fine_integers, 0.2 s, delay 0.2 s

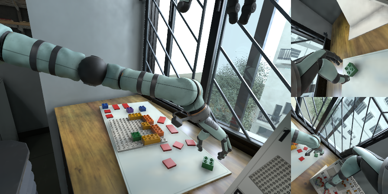R 470 -172 402, 0 0 -100, 100 0 0, 81, tips 13 -10 103, 18 89 104, 3 90 105. L 659 -92 62, 13 10 -99, -57 82 1, 43, tips 12 -12 105, 20 -67 106, 6 -67 106. Camera 296 -316 356, 47 82 -33, 88 -48 5
46964,-17155,40216,-22196,-22204,27,8060,1263,-1035,10330,1784,8898,10428,338,8962,10529,65942,-9185,6209,-8915,28441,860,4277,1247,-1189,10475,1982,-6718,10556,575,-6735,10557

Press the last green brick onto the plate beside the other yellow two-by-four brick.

46980,-17129,40225,-22205,-22214,23,8060,1258,-1031,10331,1785,8896,10429,337,8961,10529,65979,-9169,6003,-8899,28377,813,4242,1257,-1177,10475,1978,-6723,10554,570,-6666,10540
